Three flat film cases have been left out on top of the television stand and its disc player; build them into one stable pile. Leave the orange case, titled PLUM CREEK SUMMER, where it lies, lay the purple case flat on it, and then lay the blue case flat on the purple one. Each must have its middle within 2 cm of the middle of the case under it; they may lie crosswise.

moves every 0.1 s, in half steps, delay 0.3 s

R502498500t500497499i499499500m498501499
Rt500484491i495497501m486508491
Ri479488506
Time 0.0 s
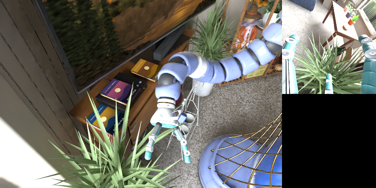C547 R508642316484548414401490513142t500418647i571541647m429541647e565643411

Ri479488505
Ri479488504
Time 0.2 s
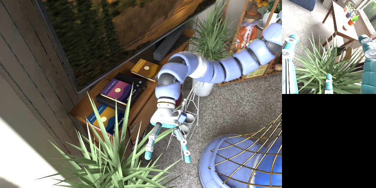C547 R508643316484548414401490513142t500416646i570540647m428541646e565643411

Ri479488501m498501499
R502500498i479488499
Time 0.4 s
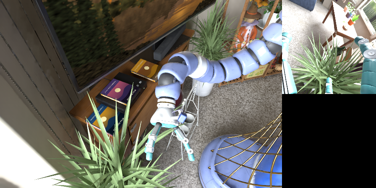C547 R508643316484548414401490513142t500404639i559534650m418547640e565643411

Ri480489498
Ri483490497
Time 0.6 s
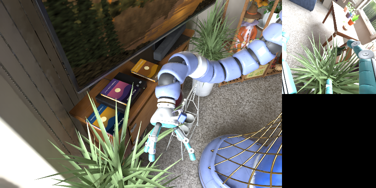C547 R508643316484548414401490513142t500402638i547527652m416548638e565643411

Ri485491497
Ri486492497
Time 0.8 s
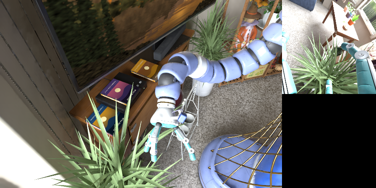C547 R508643316484548414401490513140t500402638i533519652m415549638e565643411

Ri487492497
Ri490494497
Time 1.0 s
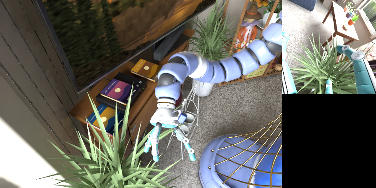C547 R508643316484548414401490513132t500402638i523513650m415549638e565643411

hold
Ri497499499
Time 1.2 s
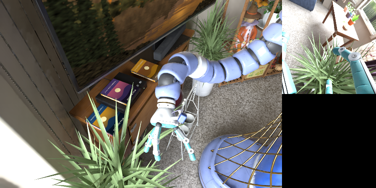C547 R508643316484548414401490513126t500402638i515508649m415549638e565643411

hold
hold
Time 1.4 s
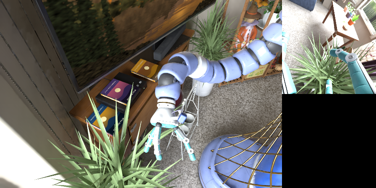C547 R508643316484548414401490513121t500402638i509505647m415549638e565643411

Rt500499500
R504498499
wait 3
R507500527504510499500
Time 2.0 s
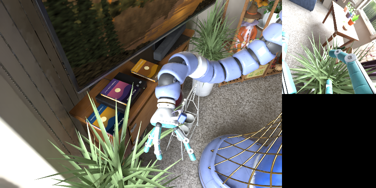C547 R508643316484548414401490513120t500401638i507504646m415549638e565643411

R510500561508522497500
R516498595510532496500
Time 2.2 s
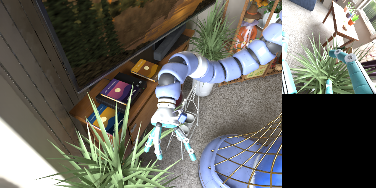C547 R508642316484548414401490513121t500401638i507504646m415549638e565643411

R521494614512540496500
R522492624513544494500e554504580
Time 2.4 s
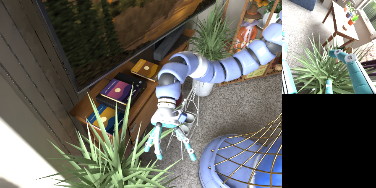C547 R508643317483548414402491515121t500401638i507504646m415549638e566643412

R521496628515544493500e551500579
R517496629515544493500e544494570
